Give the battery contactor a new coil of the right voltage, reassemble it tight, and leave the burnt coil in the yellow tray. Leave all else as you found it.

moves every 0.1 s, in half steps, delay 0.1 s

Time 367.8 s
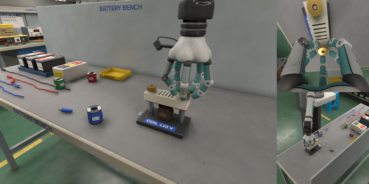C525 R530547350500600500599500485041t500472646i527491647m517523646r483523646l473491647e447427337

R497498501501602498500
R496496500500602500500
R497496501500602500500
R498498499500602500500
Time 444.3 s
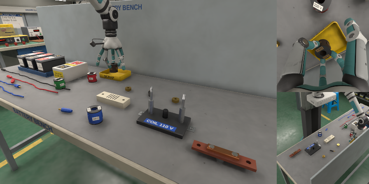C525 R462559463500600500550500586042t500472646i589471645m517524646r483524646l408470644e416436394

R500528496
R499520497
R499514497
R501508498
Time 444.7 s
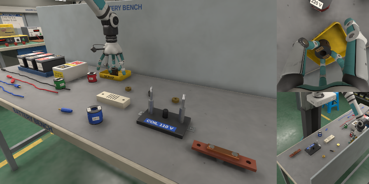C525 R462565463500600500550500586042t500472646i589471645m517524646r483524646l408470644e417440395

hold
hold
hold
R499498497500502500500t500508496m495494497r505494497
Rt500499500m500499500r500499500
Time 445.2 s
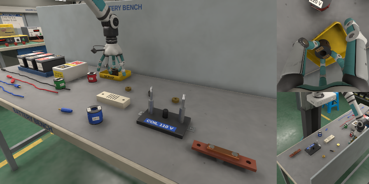C525 R463566464500600500551500586042t500472646i589471645m517524646r483524646l408470644e418441396

Rm500501500r500501500
R499496497m500501500r500501500
R500494496500498500500t500500499m500501500r500501500
R499490497t500499500m501501500r500501500
R501472498t500495500i502500499m503504500r497504500l499500499
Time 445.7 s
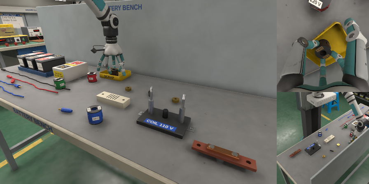C525 R462566463500600500551500586046t500470647i589471645m518526647r481526647l408470644e418441395

R500456496t500491500i512496493m505507499r495507499l489497493
R501446480500498500500t500489500i513496492m506508500r493509499l487496492
R501446460500496500500t500489500i513496492m507509500r493509500l487496491
R500452435500496500500t500490500i512496492m506508500r494508500l490497492
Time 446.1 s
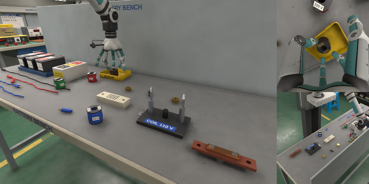C525 R462558462500600500550500587062t500461646i597468641m523532646r477531646l400467639e416435393

R498462411500496500500i509497493m504505500l493498494
R499470401500494500500t500497500i508498494l492497493
R499476398i504499496
R499482398499496502500i504499496l497499497
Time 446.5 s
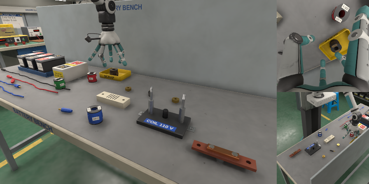C525 R462549445501600501546499589080t500452647i608465633m528539646r472539646l390464632e415419383

R500488396499494502500
R500490396i504499496
R498492395498496499500i504499496l498499498
R498496395498494499500
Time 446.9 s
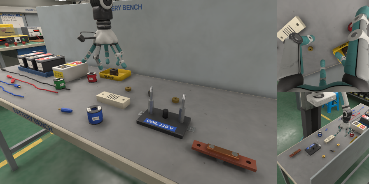C525 R462546422500600501544499590081t500452647i609465633m528539646r471539646l389464631e415409371

R498498395500494500500
R498500395499496502500l499500499
R500504396497496501500
R500506396498496499500
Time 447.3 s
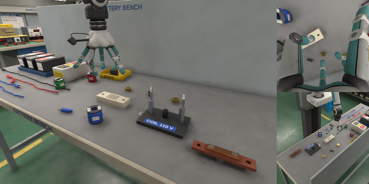C525 R462546399500600501540499592081t500452647i609465633m528539646r471539646l387463629e414402360

R498510395500494500500
R497514397500494500500
R498518400498496499500
R499524410498496499500
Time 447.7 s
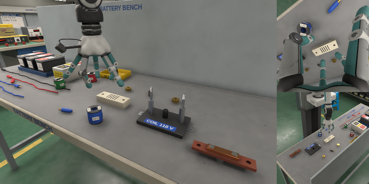C525 R462549376500600501536499593081t500452647i609465633m528539646r471539646l389464631e416399350

R499532423498496499500
R498534447498496499500
R498530470500496500500
R497518487
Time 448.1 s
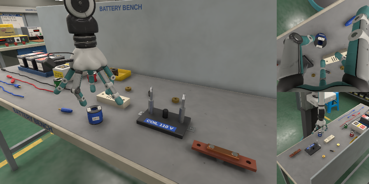C525 R462555360500600501533499594081t500452647i609465633m528539646r471539646l389464631e421400345

R500506496498498499500
hold
hold
hold
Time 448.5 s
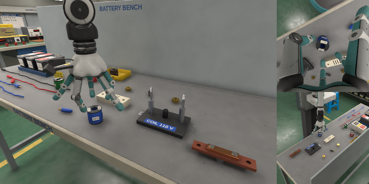C525 R462558358500600500531500595081t500452647i609465633m528539646r471539646l389464631e423402345

hold
hold
R497500501
hold
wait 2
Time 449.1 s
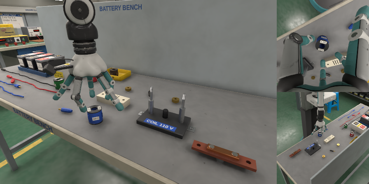C525 R461558359500600500531500595081t500452647i609465633m528539646r471539646l389464631e423402345

R499512497t500503500m498497500r502498500
R498526495t500507500m496494500r504495500
R500530496t500510500m494492500r506492500
R499528497t500511500m494491500r507491500
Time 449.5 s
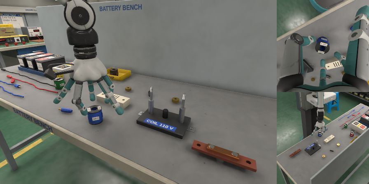C525 R461562358500600500531500595072t500456647i609465633m526536646r474536646l389464631e426404345

R498524499t500511500m493491500r507491500
R498516499t500511500m493491500r507491500
R498508499t500505500r505493500
Rt500505499i503499497m498496499r502496499l499500499
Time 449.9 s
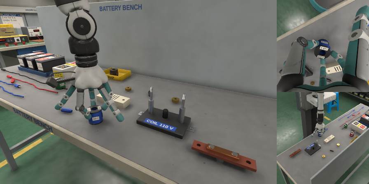C525 R461567358500600500531500595046t500470647i609465633m518525647r482526647l389464631e430408347

Rt500509496i500499500m496494497r504494497l502501501
Rt500515492i497501502m493490494r507490494l505501504
Rt500515492i495501504l506502505
Rt500516493i494502505m492489495r508489495l505501504
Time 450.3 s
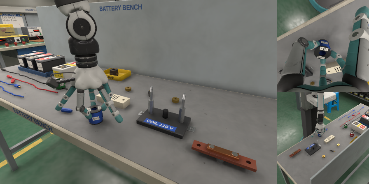C525 R461567358500600500531500595042t500472646i607465634m517523646r483524646l395466636e430408347

Ri494502505m492489495l503501502
Ri494502504l502501501
R498494499i497501502
R501480498500502500500l504501502
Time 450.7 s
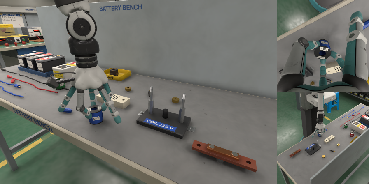C525 R461567358500600500531500595042t500472646i600468640m517523646r483524646l400467640e430408347

R504460497500504500500i497501502l506502503
R517438498500506500500
R532422499500506500500r508488494l506502503
R555418497502506501500l506502503
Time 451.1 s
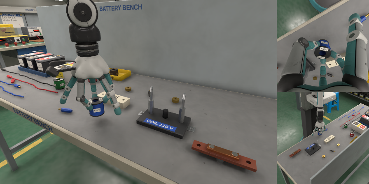C525 R464557358500600500534500594042t500472646i597468641m517523646r483525646l405469642e425403345

R574424496502508501500
R586432495500508500500
R592438496498508499500
R597446496500508500500
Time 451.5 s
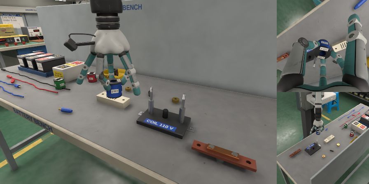C525 R481541357500600500540500592042t500472646i597468642m517523646r483525646l410471645e420399340

R598452497500508500500
R601462496500508500500
R601472496501508498500
R592488496501506498500
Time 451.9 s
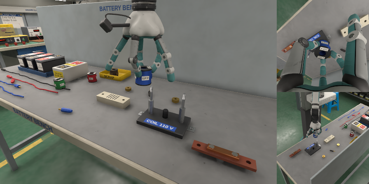C525 R504532357499600500545500589042t500472646i597469642m517523646r483525646l411471645e427403339

R579504496498506499500
R551530497498506499500
R523552499501506498500
R505568498m491489494
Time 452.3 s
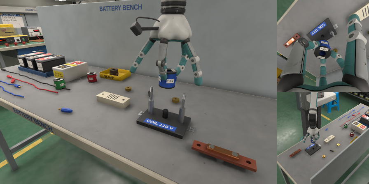C525 R519537356499600500549501587042t500472646i597469642m517524646r483525646l411471645e437413340

R498572499
R496560500
R496538500
R497516501
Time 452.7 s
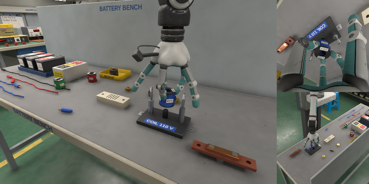C525 R519552356499600500550500586042t500472646i597469642m517524646r483525646l411471645e443422341

R498504499
hold
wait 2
R496496500
hold
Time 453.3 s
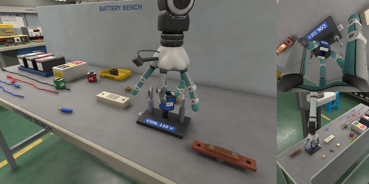C525 R519553356500600500550500586042t500472646i597469642m517524646r483525646l411471645e444423341

R495498502
R495502502
R495504502
R496506500
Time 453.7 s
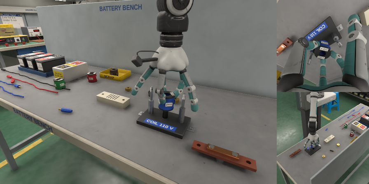C525 R519554356500600500550500586042t500472646i597469642m517524646r483525646l411471645e444423341

R496508500
R498508499
R498506499
R498506499t500514494
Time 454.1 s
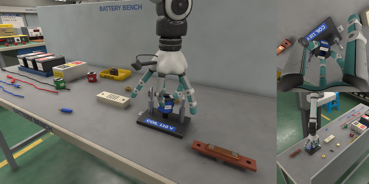C525 R519556357500600500550500586042t500472646i597469642m517524646r483525646l411471645e445425341

R498508499
R497508501
R497506501
R496506498
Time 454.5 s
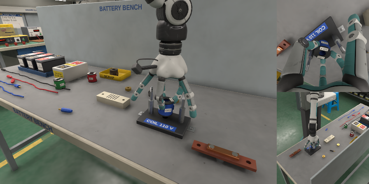C525 R519559357500600500550500586042t500472646i597469642m516524646r483524646l411471645e446426341

R496506498
R498508499
R497508501
R497506501
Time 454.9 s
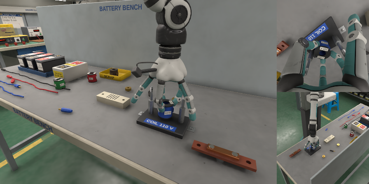C525 R519562356500600500550500586042t500472646i597469642m516524646r483524646l411471645e447428342

R498502499
R498500499
hold
hold
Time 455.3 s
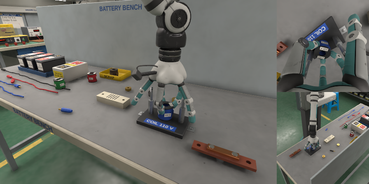C525 R519563357500600500550500586042t500472646i597469642m516524646r483524646l411471645e448429342

R497498501500502500500t500511495m494492495r507491495
Rt500504499m498497499r502497499
R496496498t500499500m500501500r499500500
Rr499501500
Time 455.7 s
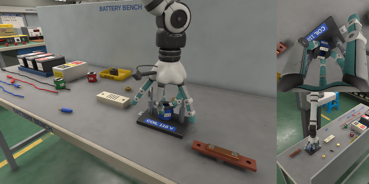C525 R519563357500600500551500586042t500471646i597469642m517524646r483525646l411471645e448429342

R498494499m500501500
R498488499t500499500m501500500r500501500
R498472499t500497500m502502500r499502500
R498452499t500492500i505498496m504505500r496505500l492498496
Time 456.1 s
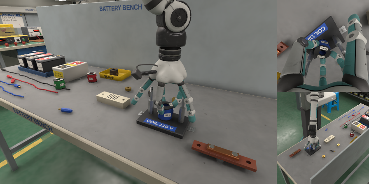C525 R519562357500600500551500586046t500470647i597469642m518525647r481526646l411471645e447428342

R497432501t500491500i509497493m505507500r495506500l485495491
R496420498500498500500i513496490l484495490
R497424496i511497491l486495490
R505438491500500500500i508498494l490497492
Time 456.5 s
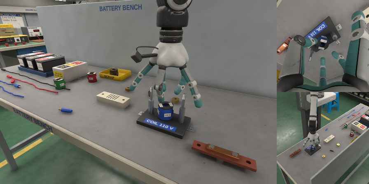C525 R519549357500600500551500586061t500461647i604466636m522531647r477531647l398467638e442420341

R520458470
R534478448i502499498l496499497
R546496429
R554508417
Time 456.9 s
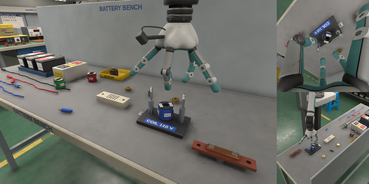C525 R523539350500600500551500586064t500460647i612464630m523532647r476532647l388464630e441417337

R556518414
R555526416
R552538421
R547548427
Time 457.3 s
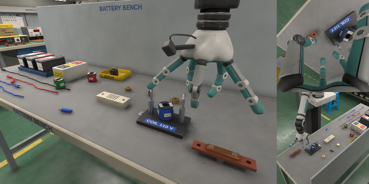C525 R536543332499600501551500586064t500460647i612464629m523532647r476532647l387464629e449428329

R537556441
R528560454
R516552472
R506540489
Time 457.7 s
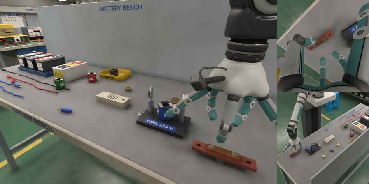C525 R545556318499600501551500586064t500460647i612463629m523532647r476532647l387464629e456444322

R501520498
R498506499
hold
hold
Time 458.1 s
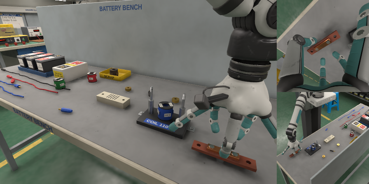C525 R546562317500600500551500586064t500460647i612463629m523532647r476532647l387464630e457449322

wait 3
R496498500
hold
R497496501
R497496501
hold
R496500498t500502500m499498500r501499500
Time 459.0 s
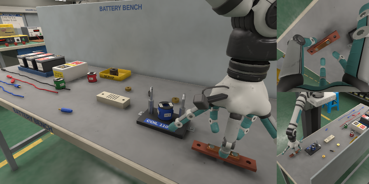C525 R546562317500600500551500586064t500460647i612463629m523532647r476532647l387464630e457449322

R498510499t500505500m497495500r503496500
R499522497t500509500m495493500r505493500
R498528499498498499500t500510500m494491500r506491500
R498528499t500511500m493491500r507491500
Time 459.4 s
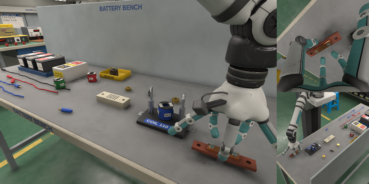C525 R546565317500600500550500586052t500467647i612463629m520527647r480528647l387464630e458451321

R497522501t500511500m493490500r507490500
R496514498t500511500m493490500r507490500
R498504499t500502499m499498499r502497499
Rt500505497i499500501m497496497r502497497l501500501
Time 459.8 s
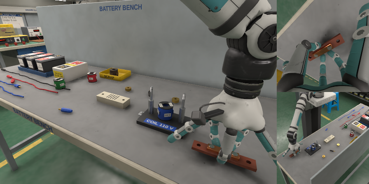C525 R546570317500600499550500587029t500478648i612463629m513518648r487518648l387464630e459455322

Rt500511493i495502504m495492494r504493494l504501503
Rt500516491i494502505m492488492r507489493l506502506
Ri494502505m493489493l506502505
Ri494502505m494489494r506490495l506502505
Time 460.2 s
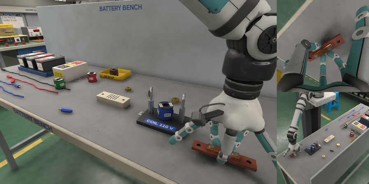C525 R546570317500600499550500587026t500479646i608465633m511518646r488518645l392465633e459455322

Ri494502505l506502505
Ri494502504m495488494r505490495l506502505
Ri494502504l506502504
R497484501i494502504m496488494l503501502
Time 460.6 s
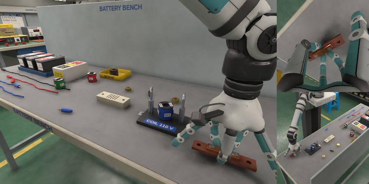C525 R546570317500600499550500587026t500479646i601467639m511518645r488518645l398467639e459455322

R495466502i493502504
R491446509i493502504r504489495l502501501
R486434518
R476426533i495502502l503501502
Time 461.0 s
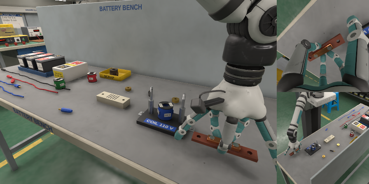C525 R545562318500600499550500587026t500479646i593470643m512517645r488518645l402468641e457449322

R465424547l504501502
R459428558
R456434563
R453442566m496488494r503489495l502501501
